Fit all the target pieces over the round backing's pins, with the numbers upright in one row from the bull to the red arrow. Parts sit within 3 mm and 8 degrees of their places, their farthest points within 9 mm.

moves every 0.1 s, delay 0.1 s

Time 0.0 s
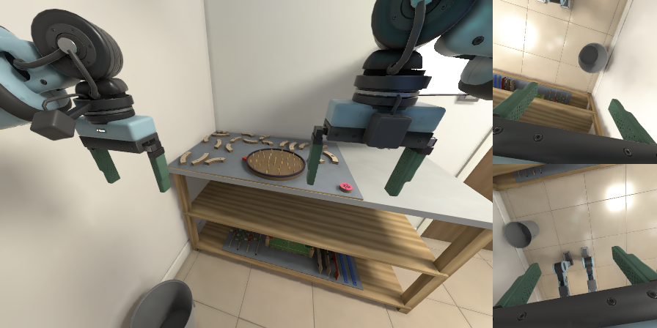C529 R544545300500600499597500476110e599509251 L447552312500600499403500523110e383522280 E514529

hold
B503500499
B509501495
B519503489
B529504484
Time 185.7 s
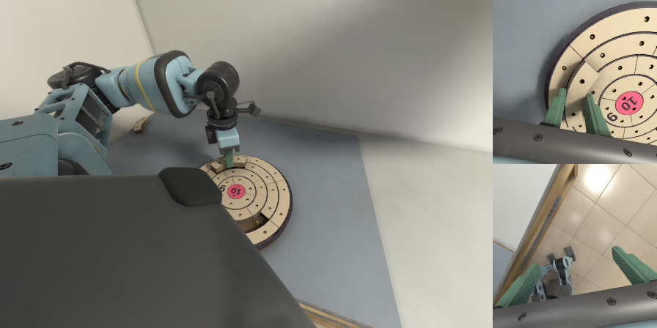C547 R595562194500600500546500411110e594528120 L488589330500600501527501404028e412542340 E552547

hold
L500501501
L499503501
L499505500
L500506500
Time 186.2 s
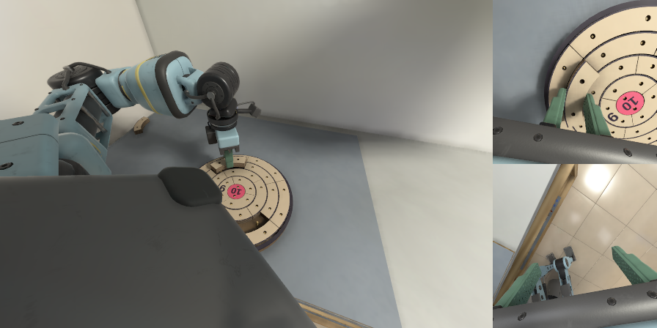C547 R595562194500600500546500411110e594528120 L487590330500600500527500404028e412542340 E552547

L500506500
L500507500
L500508500
L500509500
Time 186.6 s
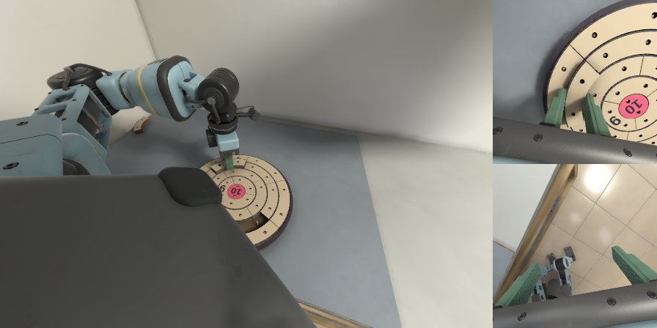C547 R595562194500600500546500411110e594528120 L487592330500600500527500404028e411543340 E552547

L500508500
L500507500
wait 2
L500503500
L500500500500500500504
hold
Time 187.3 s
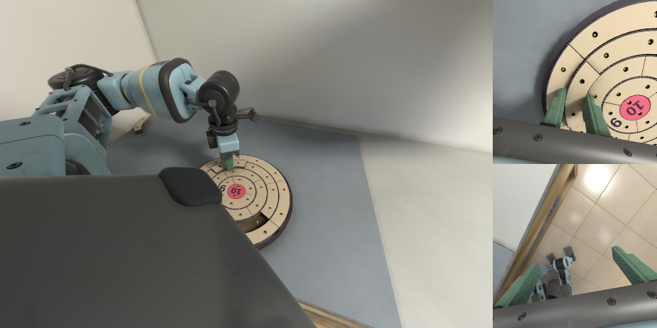C547 R595562194500600500546500411110e594528120 L487593330500600500527500404028e412543340 E552547

hold
L500499500
hold
L500493501
L500488500
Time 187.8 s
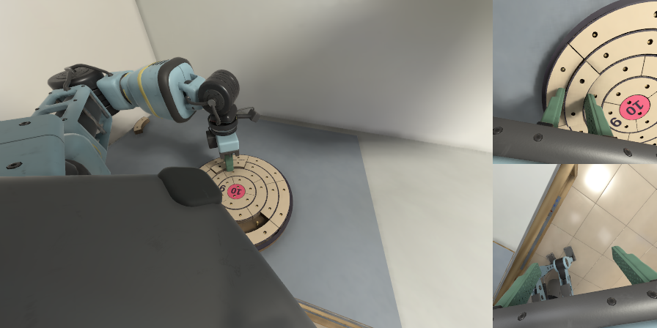C547 R595562194500600500546500411110e594528120 L487593330500600500527500404032e412543340 E552547

L500491500
hold
hold
L500500500500500500481
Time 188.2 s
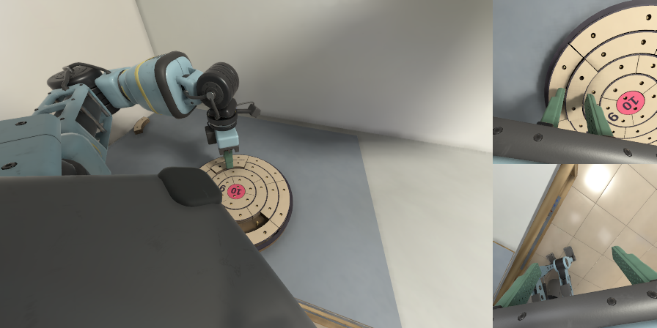C547 R595562194500600500546500411110e594528120 L487589330500600500527500404032e412542340 E552547

hold
hold
hold
L500501500
L500505500
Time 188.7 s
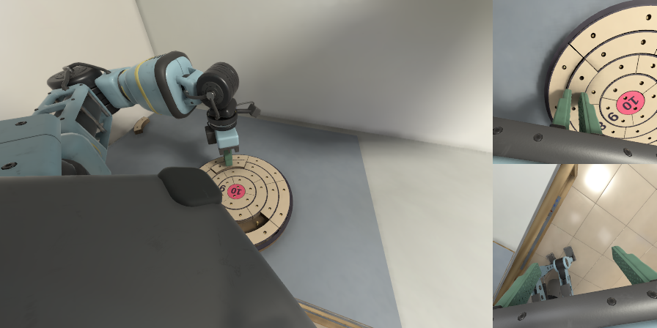C547 R595562194500600500546500411110e594528120 L487589330500600500527500404013e412542340 E552547

L500508500
L500509500
L500508500
L500508500
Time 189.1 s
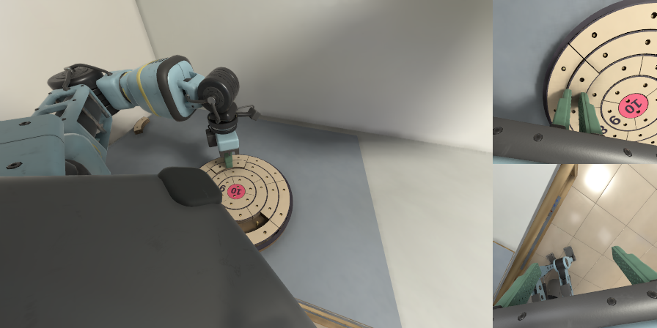C547 R595562194500600500546500411110e594528120 L487592330500600500527500404013e412543340 E552547

L500508500
L500508500
hold
hold
L500501500
